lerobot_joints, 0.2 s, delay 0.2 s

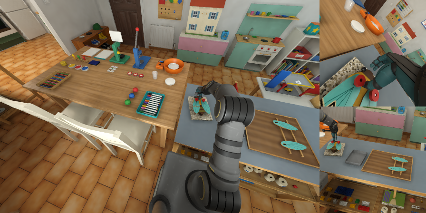R joints -10 42 -7 83 31 21 -36, 628 79 64, 0 0 -100, 96 29 0, 43, tips 10 11 104, 18 66 105, 3 66 105. Torso joints 487. Base. Camera 10 182 671, 57 19 -80, 32 -95 0
{"j1.pos": -9.6, "j2.pos": 41.7, "j3.pos": -6.9, "j4.pos": 83.4, "j5.pos": 31.1, "j6.pos": 21.3, "j7.pos": -36.5, "grip.pos": 53, "thumb_x.pos": 9.6, "thumb_y.pos": 10.7, "thumb_z.pos": 104.4, "index_x.pos": 17.7, "index_y.pos": 66.0, "index_z.pos": 105.5, "middle_x.pos": 3.3, "middle_y.pos": 65.8, "middle_z.pos": 105.3, "t1.pos": 487.1, "forward.pos": 0.0, "left.pos": 0.0, "turn_left.pos": 0.0}

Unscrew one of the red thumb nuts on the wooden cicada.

{"j1.pos": -12.9, "j2.pos": 41.9, "j3.pos": -8.4, "j4.pos": 83.3, "j5.pos": 30.3, "j6.pos": 20.8, "j7.pos": -33.3, "grip.pos": 47, "thumb_x.pos": 15.5, "thumb_y.pos": 15.3, "thumb_z.pos": 104.2, "index_x.pos": 17.8, "index_y.pos": 65.9, "index_z.pos": 105.5, "middle_x.pos": 3.3, "middle_y.pos": 65.8, "middle_z.pos": 105.3, "t1.pos": 487.1, "forward.pos": 0.0, "left.pos": 0.0, "turn_left.pos": 0.0}
